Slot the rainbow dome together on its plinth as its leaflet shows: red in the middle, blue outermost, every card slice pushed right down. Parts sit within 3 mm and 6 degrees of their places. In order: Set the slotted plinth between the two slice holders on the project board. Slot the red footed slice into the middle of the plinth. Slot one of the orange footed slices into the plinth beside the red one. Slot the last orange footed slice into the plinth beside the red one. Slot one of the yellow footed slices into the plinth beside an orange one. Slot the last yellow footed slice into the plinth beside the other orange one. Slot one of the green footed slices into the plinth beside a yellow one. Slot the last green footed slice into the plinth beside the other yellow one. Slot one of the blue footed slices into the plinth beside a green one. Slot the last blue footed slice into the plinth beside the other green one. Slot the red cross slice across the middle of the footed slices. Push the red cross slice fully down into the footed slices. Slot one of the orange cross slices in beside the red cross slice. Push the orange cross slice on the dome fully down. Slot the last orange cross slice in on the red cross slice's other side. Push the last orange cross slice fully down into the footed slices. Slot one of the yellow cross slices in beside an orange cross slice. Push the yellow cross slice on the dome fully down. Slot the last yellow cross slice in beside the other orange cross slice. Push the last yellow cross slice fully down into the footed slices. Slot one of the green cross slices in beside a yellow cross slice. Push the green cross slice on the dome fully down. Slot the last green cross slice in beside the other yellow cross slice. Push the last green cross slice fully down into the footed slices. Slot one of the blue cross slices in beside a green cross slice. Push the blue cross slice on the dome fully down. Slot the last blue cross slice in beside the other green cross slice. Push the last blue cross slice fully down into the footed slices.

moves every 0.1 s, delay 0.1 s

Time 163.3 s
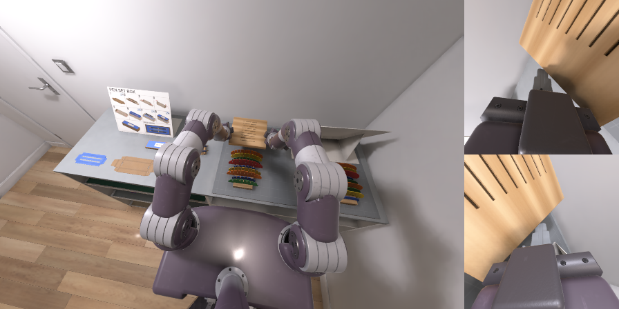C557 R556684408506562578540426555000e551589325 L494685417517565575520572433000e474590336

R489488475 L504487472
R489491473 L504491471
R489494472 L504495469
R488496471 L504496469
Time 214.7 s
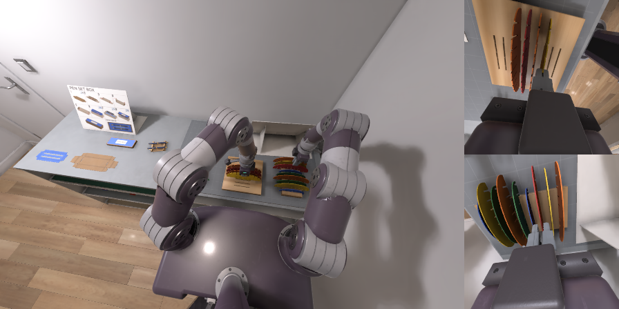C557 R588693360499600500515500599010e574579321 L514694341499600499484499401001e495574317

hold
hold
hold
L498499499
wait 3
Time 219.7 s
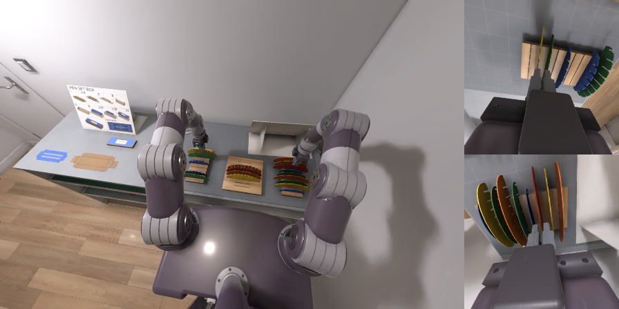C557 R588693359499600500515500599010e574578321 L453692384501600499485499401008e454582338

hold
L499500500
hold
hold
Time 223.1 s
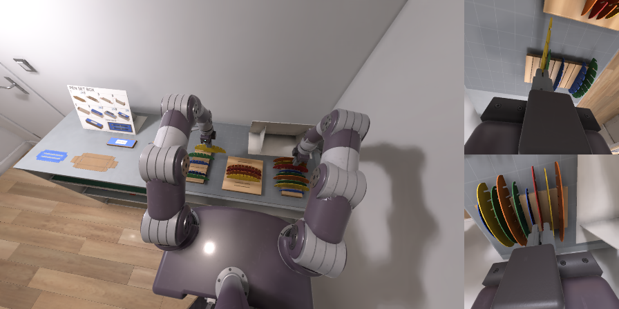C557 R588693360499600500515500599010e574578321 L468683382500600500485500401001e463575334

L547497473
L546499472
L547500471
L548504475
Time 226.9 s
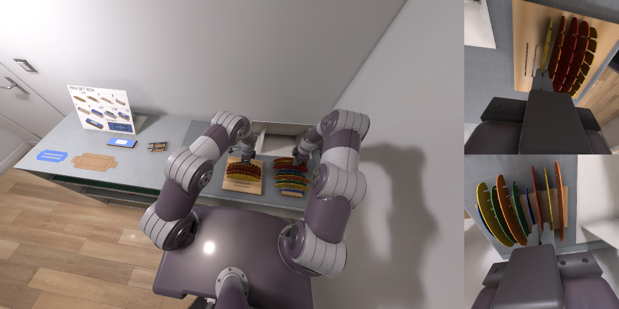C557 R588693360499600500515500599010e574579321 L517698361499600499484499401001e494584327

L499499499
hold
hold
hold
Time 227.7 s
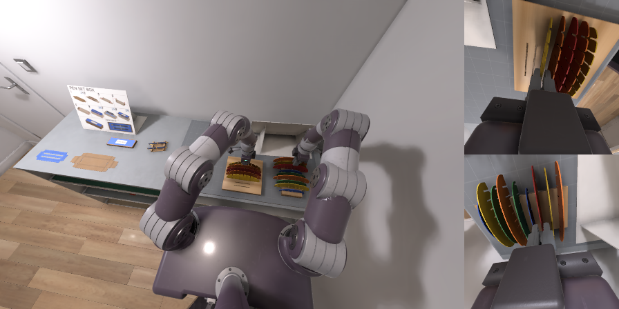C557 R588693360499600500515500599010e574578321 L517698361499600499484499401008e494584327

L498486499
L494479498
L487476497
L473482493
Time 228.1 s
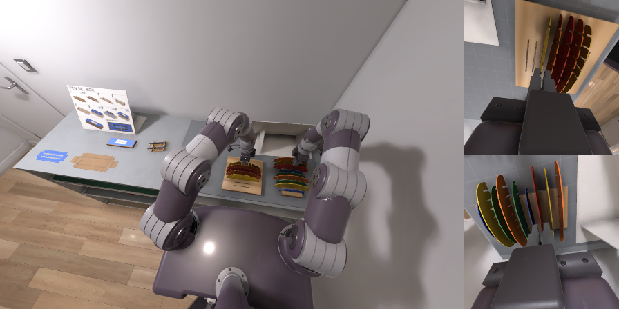C557 R588693360499600500515500599010e574578321 L516693361499600499484499401008e493580325

L459492490
L451498488
L448499488500500500500
L447499488
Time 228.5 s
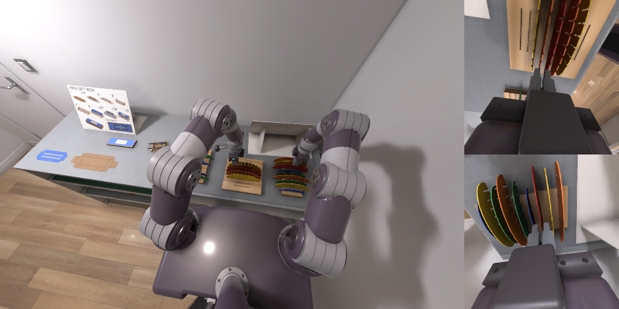C557 R588693360499600500515500599010e574579321 L499689357500600500484500401008e484572324

L447500487
L447500486
L447500487
L447501487
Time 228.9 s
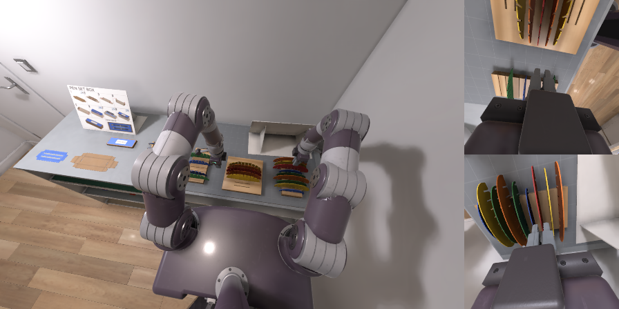C557 R588693360499600500515500599010e574579321 L477689352500600500484500401008e471568325

L448504487
L449508488500499501500
L451511488
L458511490
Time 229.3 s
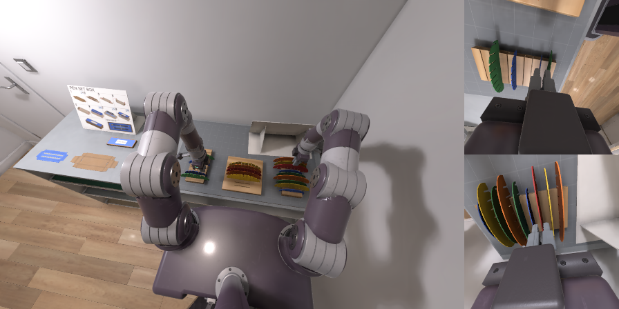C557 R588693360499600500515500599010e574579321 L456691347501600500485500401008e457567325

L470509493
L481506495
L490503497
L496501498
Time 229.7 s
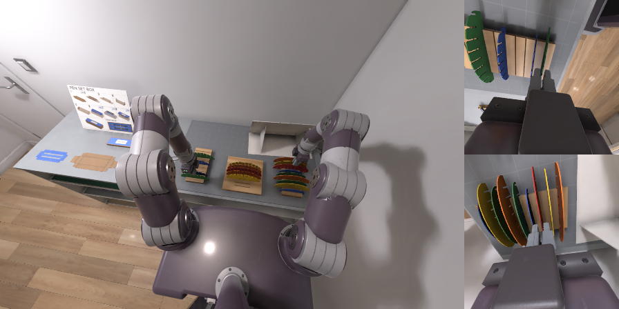C557 R588693360499600500515500599010e575579321 L445695345500600500485500401008e448570326

hold
hold
hold
hold
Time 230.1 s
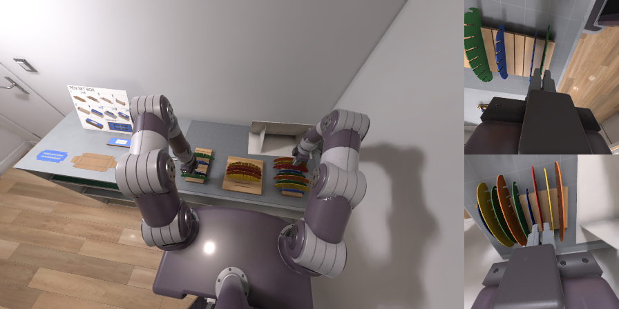C557 R588693360499600500515500599010e574579321 L444695345500600500485499401008e447570326

hold
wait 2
L501504499
L500509499
L500511499
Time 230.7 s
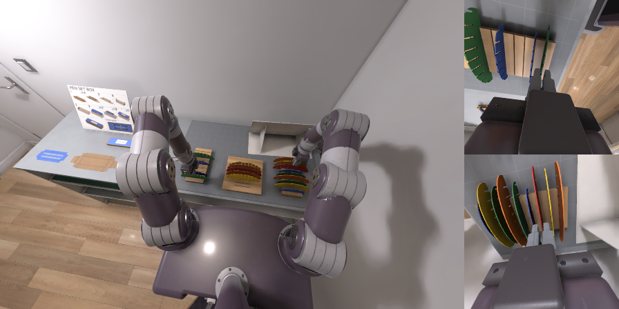C557 R588693360499600500515500599010e574579321 L444696345500600499485499401008e447571327

L500511499
L500508499
L500504499
L500501499
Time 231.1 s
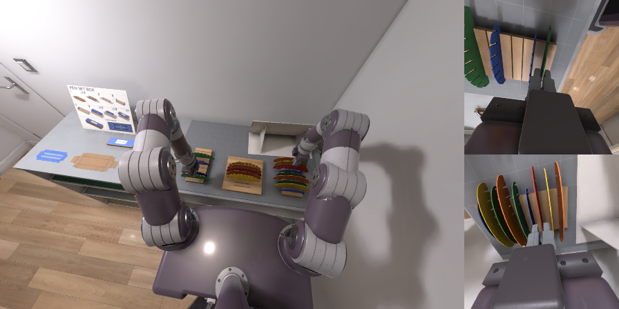C557 R588693360499600500515500599010e574579321 L444700345500600499485499401008e447575329

hold
hold
L500499499501500500492
hold
hold
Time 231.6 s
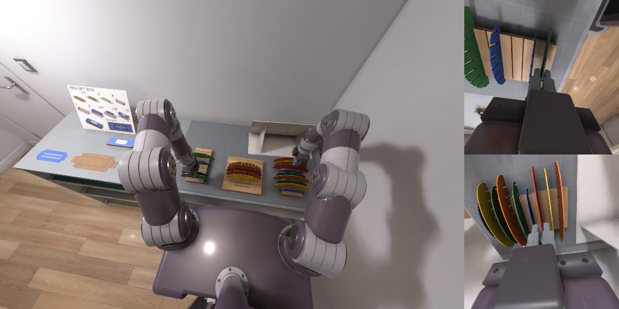C557 R588693360499600500515500599010e574579321 L444701345500600500485500401008e447575329

hold
L500498499
L500492499
L502485499
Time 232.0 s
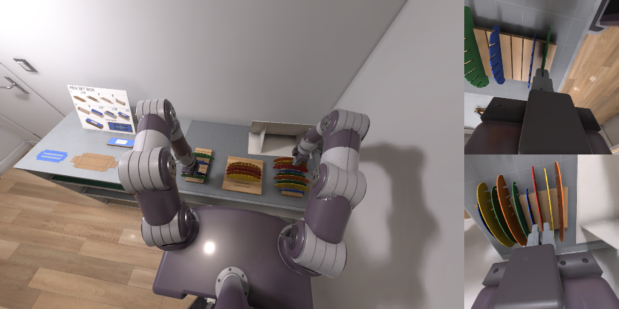C557 R588693360499600500515500599010e574579321 L444700345500600500485500401001e447575329

L511480498
L523478496
L536479494
L545482493
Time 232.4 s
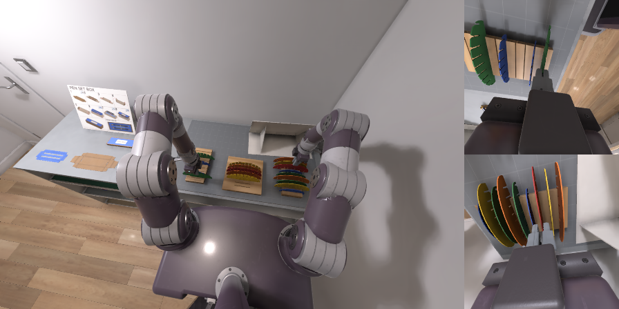C557 R588693360500600500515500599010e575579321 L451692344499600500485500401001e451568325

L550487493
L552491494499501499500
L553495494
L553498495
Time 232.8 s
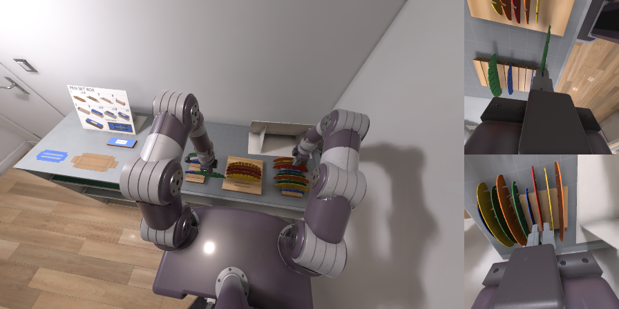C557 R588693360499600500515500599010e574579321 L472687342499600500484500401001e465563321

L552500494
L553501494
L552502493
L552503493
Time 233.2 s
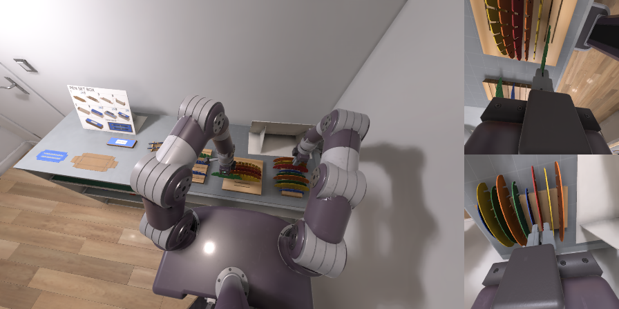C557 R588693360499600500515500599010e574579321 L494687339499600500484500401001e480564317

L547506492
L540508492
L525513495
L511517497
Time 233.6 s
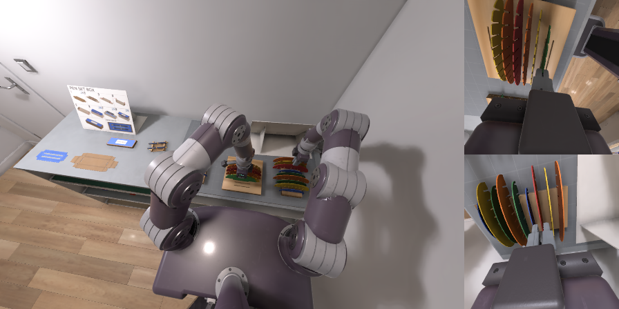C557 R588693360499600500515500599010e574579321 L512690337499600500484500401001e493569314

L503514499
L500508499
hold
hold
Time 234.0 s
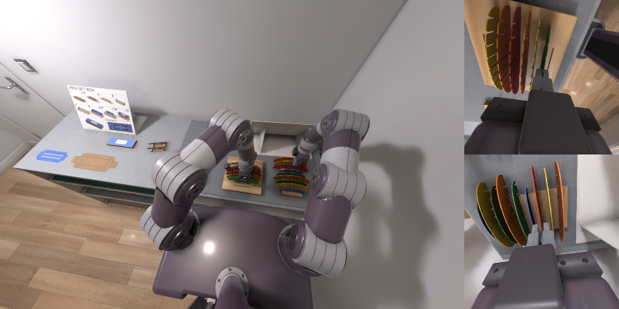C557 R588693360499600500515500599010e574579321 L514696336499600500484499401001e496574315

hold
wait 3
L498499499
hold
hold
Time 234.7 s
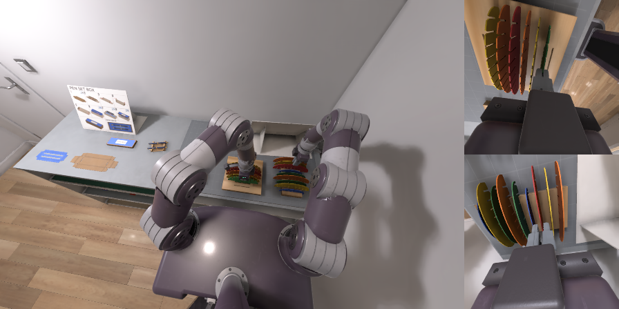C557 R588693360499600500515500599010e574579321 L513695336500600500484500401001e496574315

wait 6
L499501499
L499503500
L498504500
L498505499
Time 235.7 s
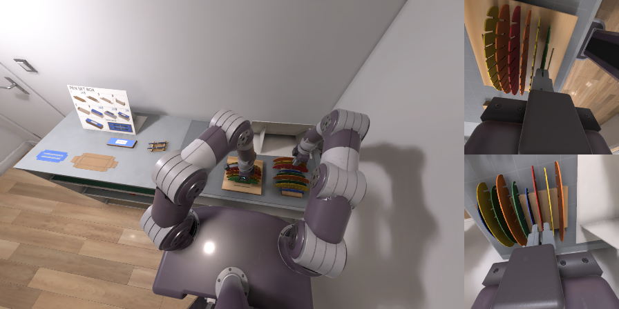C557 R588693360499600500515500599010e574579321 L513696336500600500484500401001e496574316

L498505498
L499505499
L499505499
L499504499
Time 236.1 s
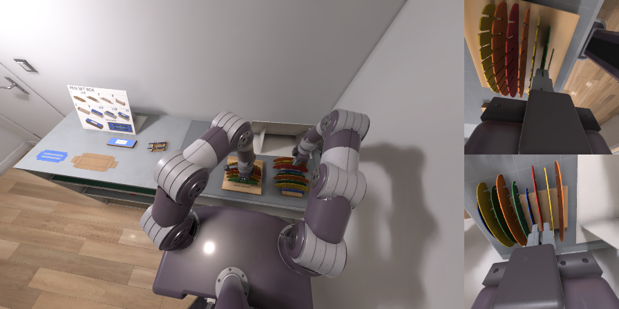C557 R588693360499600500515500599010e574579321 L513699336499600500484499401001e496576317

L499503499
hold
hold
hold
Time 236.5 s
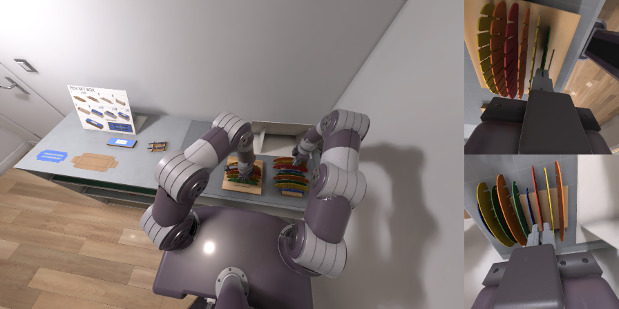C557 R588693360499600500515500599010e574579322 L513700337499600500484500401001e497577317

L499499500
hold
hold
hold
L499499499501500500510
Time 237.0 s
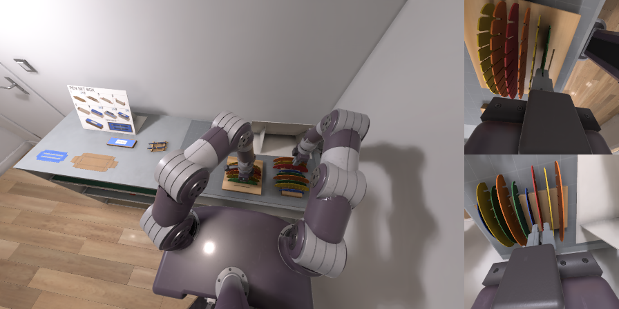C557 R588693360499600500515500599010e574579321 L513700336499600499484499401001e497577317

L499499499501500500508
hold
hold
L499497499
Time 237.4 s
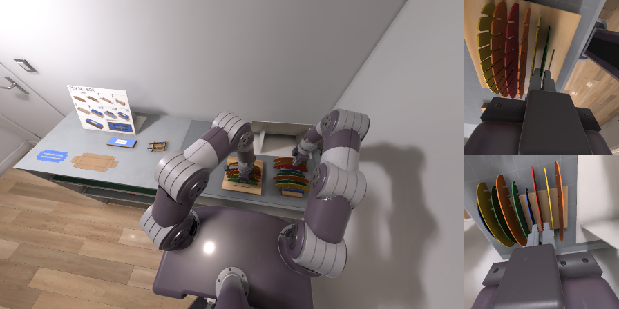C557 R588693360499600500515500599010e574579321 L513700336499600500484500401008e497577317

L499491499499500500500
L498483500
L494475502
L486475507
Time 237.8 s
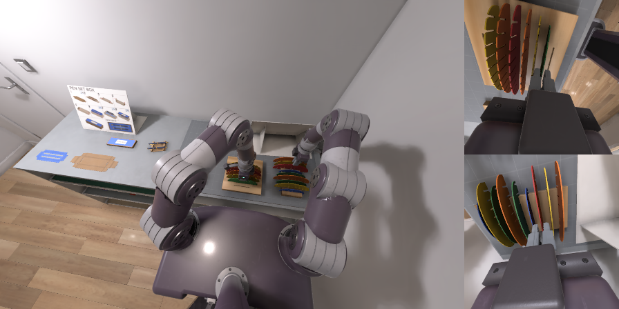C557 R588693360499600500515500599010e574579321 L513695337499600499484499401008e496574316

L474484517
L462494524
L456498528
L454499530
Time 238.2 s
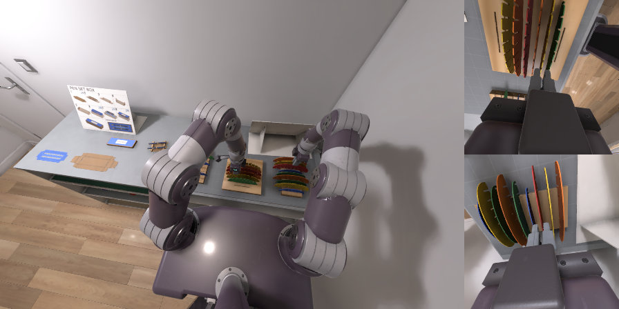C557 R588693360499600500515500599010e574579322 L503689343500600499484499401008e487569319

L453500530
L453500530
L453500530
L453500530
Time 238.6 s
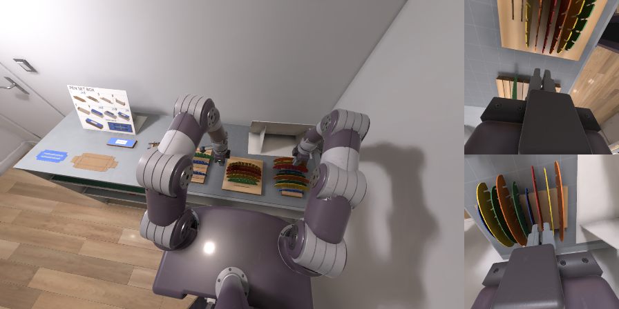C557 R588693360499600500515500599010e574579321 L482689358500600499484499401008e474570326

L453502530501499501500
L453504530
L454508530
L457510528
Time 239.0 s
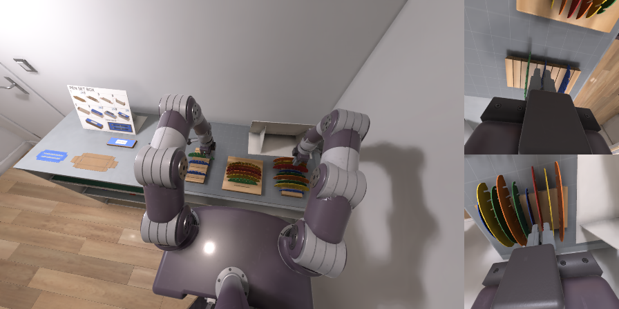C557 R588693360499600500515500599010e574578321 L463690371501600499485499401008e462574332

L465511522
L475509515
L485505509
L493502504
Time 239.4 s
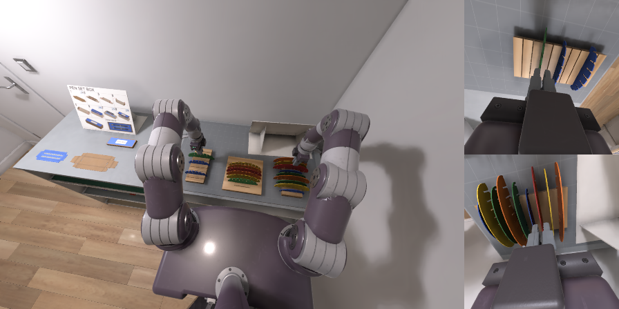C557 R588693359500600500515500599010e574578321 L451695379500600499485499401008e453581337

hold
hold
hold
hold
hold
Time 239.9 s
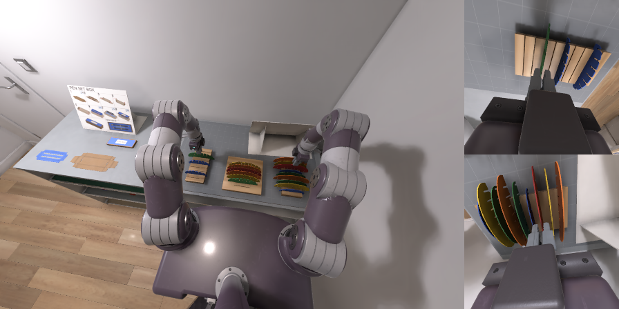C557 R588693360499600500515500599010e574578321 L450695380500600499485499401008e452582338

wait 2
L501504499
L501508499
L501511499
L500511499
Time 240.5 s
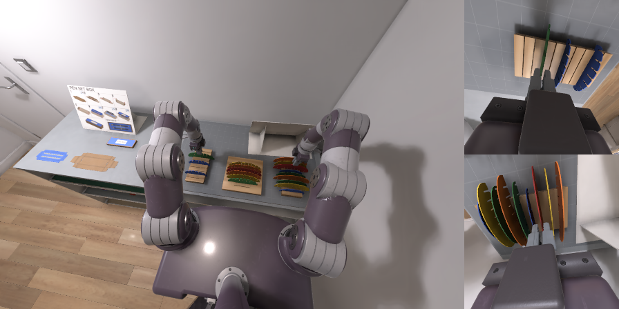C557 R588693360499600500515500599010e574578321 L450697380500600499485499401008e452584338

L500508499
L500503499
L500501498
hold
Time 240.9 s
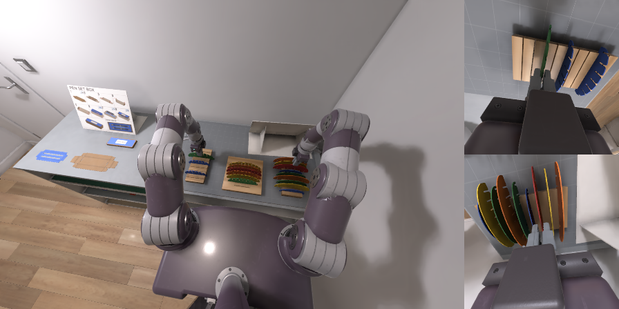C557 R588693359499600500515500599010e574578321 L450701380500600499485499401008e452587339

hold
hold
L500499499500500500492
hold
hold
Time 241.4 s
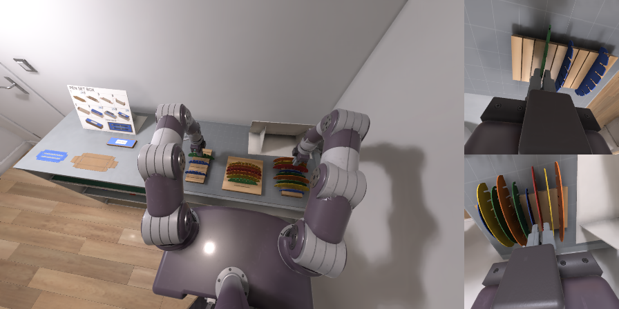C557 R588693360499600500515500599010e574578321 L450701380500600499485499401008e452587339

hold
L500495499
L500487499
L506481498
